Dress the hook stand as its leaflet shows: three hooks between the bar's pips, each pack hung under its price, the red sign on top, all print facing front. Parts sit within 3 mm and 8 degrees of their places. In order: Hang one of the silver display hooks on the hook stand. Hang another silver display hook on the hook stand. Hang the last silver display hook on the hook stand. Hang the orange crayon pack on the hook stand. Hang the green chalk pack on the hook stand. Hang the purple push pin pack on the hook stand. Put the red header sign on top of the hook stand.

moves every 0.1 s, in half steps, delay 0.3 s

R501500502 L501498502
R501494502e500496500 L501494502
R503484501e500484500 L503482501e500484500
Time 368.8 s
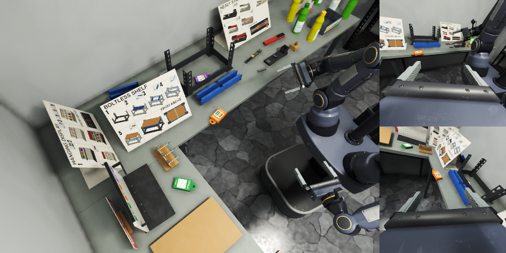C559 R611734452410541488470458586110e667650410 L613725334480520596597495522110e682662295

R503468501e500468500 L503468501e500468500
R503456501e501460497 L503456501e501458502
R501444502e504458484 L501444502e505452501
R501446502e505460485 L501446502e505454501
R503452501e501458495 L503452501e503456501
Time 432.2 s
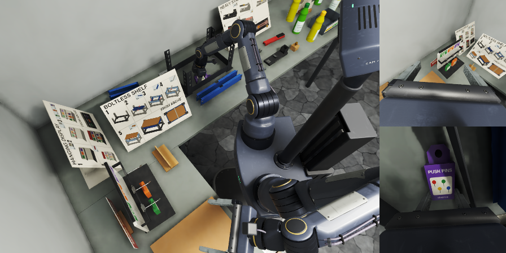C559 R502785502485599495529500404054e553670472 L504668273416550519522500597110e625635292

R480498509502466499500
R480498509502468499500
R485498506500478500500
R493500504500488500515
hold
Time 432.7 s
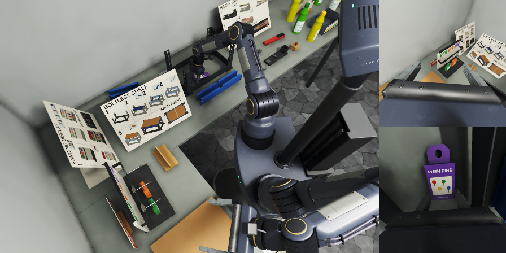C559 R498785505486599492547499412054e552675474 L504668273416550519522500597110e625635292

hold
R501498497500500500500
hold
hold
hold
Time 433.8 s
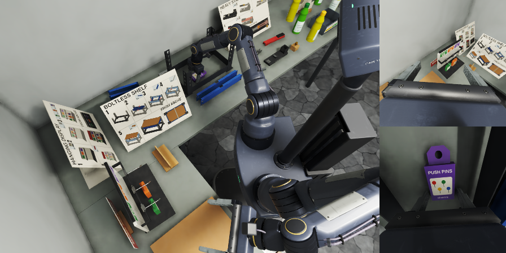C559 R497785507485598489560500420069e552678475 L503668273416550519522500597110e625635292

R530500520487500517483
R519500512493500511500
R510502506497500506500
R504500500498500504500
hold
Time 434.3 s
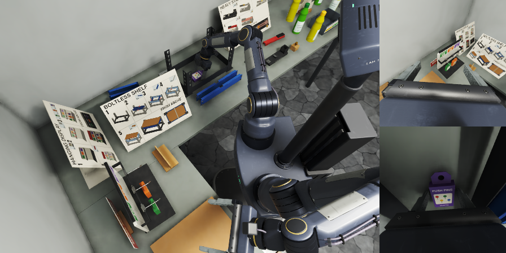C559 R504785513470593477560500420069e565684479 L504668273416550519522500597110e625634292

hold
hold
R500498500502500499496
hold
R501498497500500500500
hold
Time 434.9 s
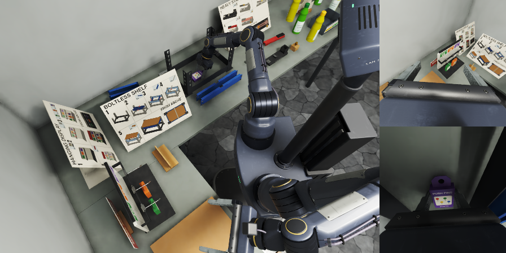C559 R505785513468592476559500420055e567686479 L504668273416550519522500597110e625634292

hold
R499482498
R499460498
R493426500e507458489
R486398499e506444483
R475378493498504501500
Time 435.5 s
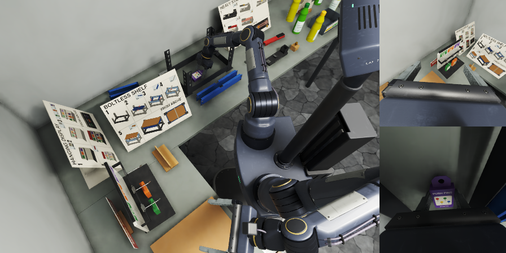C559 R505783513468592476559500420054e567685479 L504668273416550519522500597110e625635292

R467372487496508500500
R459370477494512501500
R455374470491516501500
R454378457491520501500
R453382446493524500500
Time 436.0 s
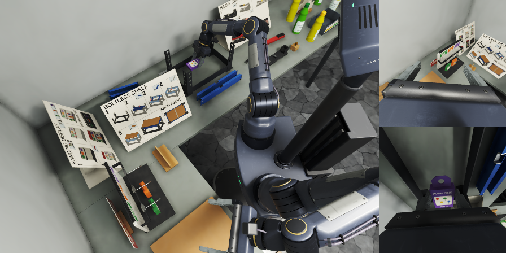C559 R499755512467592476556499417054e567670474 L504668273416550519522500597110e625634292

R452392433496526500500
R452398424497528499500
R454412416499530498500
R454420409502534499500
R460434403506536499500
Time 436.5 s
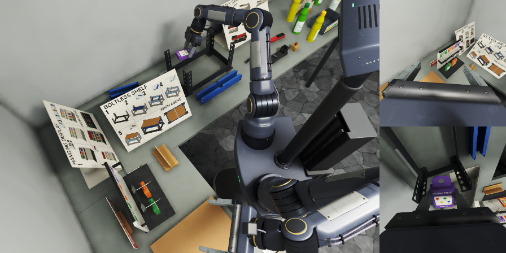C559 R487725499462590479538494408054e564651462 L504668273416550519522500597110e625634292

R464444401506538499500
R468458405505538501500
R469468407504538502500
R475476413502536503500
R475482417496536505500
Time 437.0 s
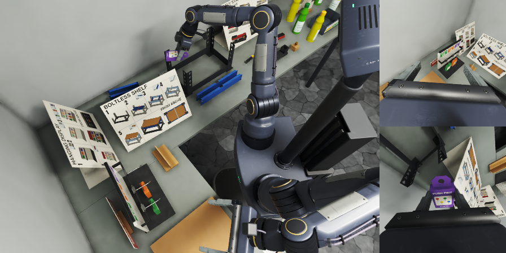C559 R475707475459591495507497400054e564633442 L504668273416550519522500598110e625634292

R478488418490536506500
R478494418486536508500
R481498419480538509500
R483500418474540511500
R483504418467540510500
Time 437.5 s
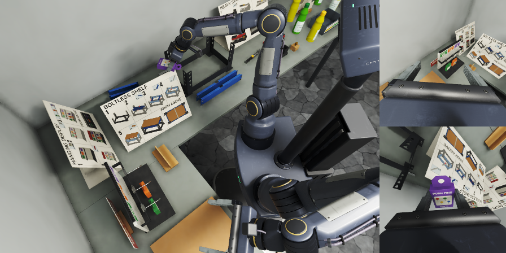C559 R468702453456590507474494404054e566627431 L504668273416550519522500597110e625634292

R484506419462540510500
R485510421457540509500
R485512421454540508500
R485512426451538507500
R486514427450538506500
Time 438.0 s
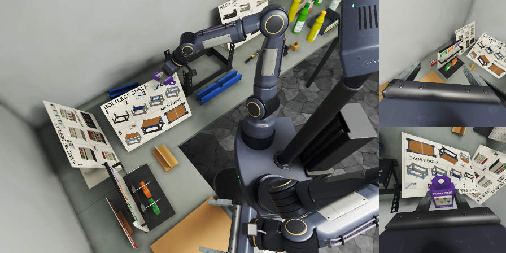C559 R463703431449586500444467424054e567627429 L504668273416550519522500597110e625634292

R488516431449536504500
R486518432449534504500e486512520
R488518431446532503500e482514524
R489520433448532502500e477514525
R488524431447532500500
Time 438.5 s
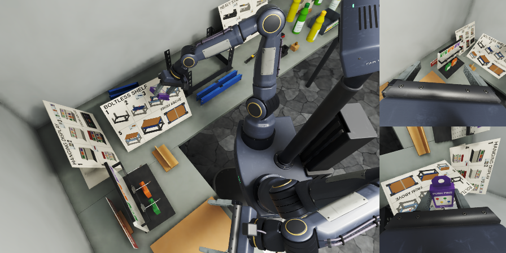C559 R459708412442579481427439469054e564628431 L504668273416550519522500597110e625634292

R486528427446530499500
R486530427445530497500
R488534426446528494500
R487540425448528493500
R485546421448526493500
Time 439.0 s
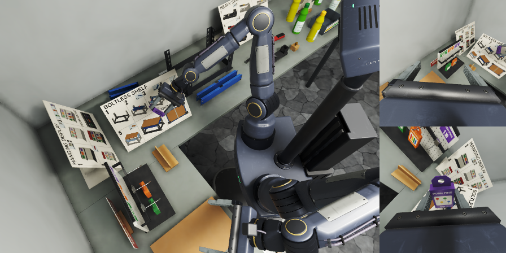C559 R455714394433565464426436522054e557632438 L504668273416550519522500597110e625634292

R484554417449524492500
R482562416450524489500
R481572414455522489500
R478580418459520489500e386640506
R476588422462518490500e396648491
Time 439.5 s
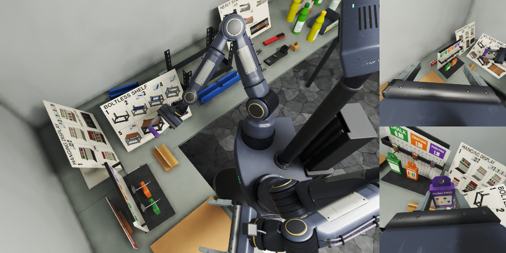C559 R450727373427550454434462565054e536647448 L504668273416550519522500597110e625634292

R473588430467516491500e415648480
R472576443477512492500e440626479
R472560459484506493500e463594480
R476538470491502496500
R483520482
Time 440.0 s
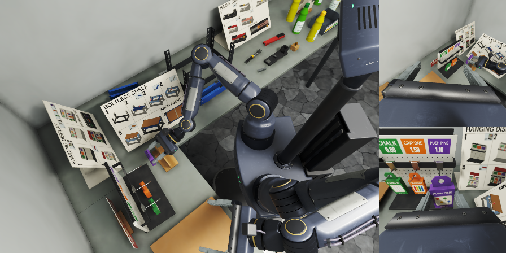C559 R443749353423540451444494583054e508683449 L503668273416550519522500597110e625634292

R490508490
R495502496
hold
hold
hold
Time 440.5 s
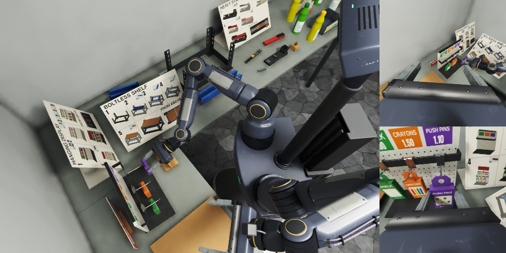C559 R438756347423539450446500584054e501698444 L503668273416550519522500597110e625634292

hold
hold
R504498502
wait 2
R500498500500502500500
hold
R503498501
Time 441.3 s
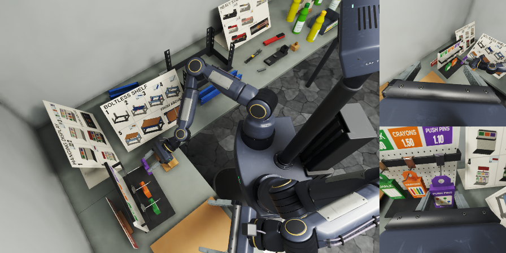C559 R438756348423539450446500584054e501698444 L503668273416550519522500597110e625634292

hold
R503498501
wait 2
R498500497501500502500
R496502493
R492504491
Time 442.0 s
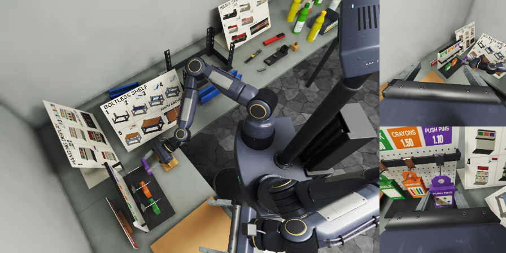C559 R438756348423540451446500584054e501698444 L503668273416550519522500597110e625634292

R492504491
R490504490499500503500
R485504490
R480502486
R477502483
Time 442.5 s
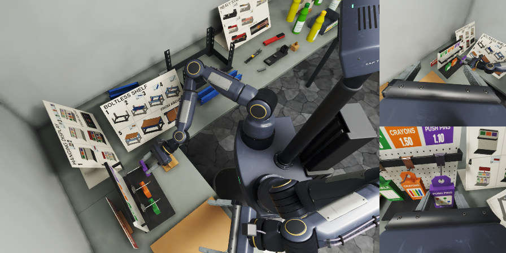C559 R436758346422539451446499584054e500699442 L503668273416550519522500597110e625634292

R476502482
R477502483
R483500487
R488502491
hold
